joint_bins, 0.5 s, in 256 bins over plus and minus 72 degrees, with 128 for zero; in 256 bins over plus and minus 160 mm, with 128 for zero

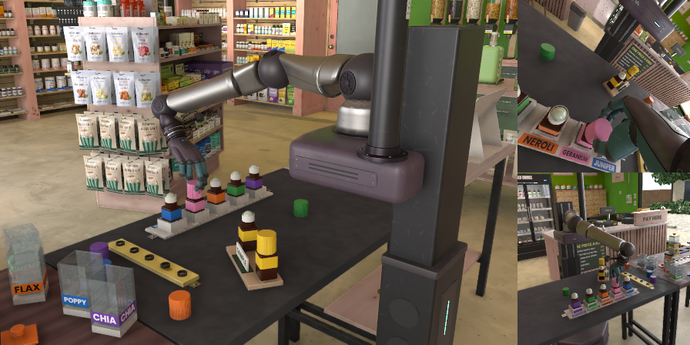R joints 19 91 64 47 -53 101 -148, 578 29 114, 1 -1 -100, -99 14 -1, 33, tips 15 24 124, 24 72 125, 5 72 125, -9 40 63, -21 40 57. Torso joints 833. Base. Camera -442 946 582, 62 -73 -30, -76 -65 0

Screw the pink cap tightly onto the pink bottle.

161 124 130 167 143 67 211 48 128 129 127 127 126 127 128 126 127 128 128 125 128 128 126 127 128 128 128
